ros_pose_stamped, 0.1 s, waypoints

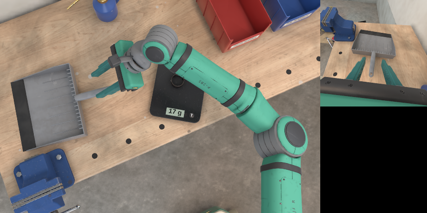R 758 139 135, 11 67 -74, 99 -16 0, 56. Camera 476 76 1041, 16 -8 -98, -40 -92 1
pose: {position: {x: 0.7583, y: 0.1389, z: 0.1350}, orientation: {x: -0.709, y: -0.604, z: -0.276, w: 0.235}}
gripper: {position: 0.0557}

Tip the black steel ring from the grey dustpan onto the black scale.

pose: {position: {x: 0.7569, y: 0.1306, z: 0.1549}, orientation: {x: -0.709, y: -0.605, z: -0.275, w: 0.235}}
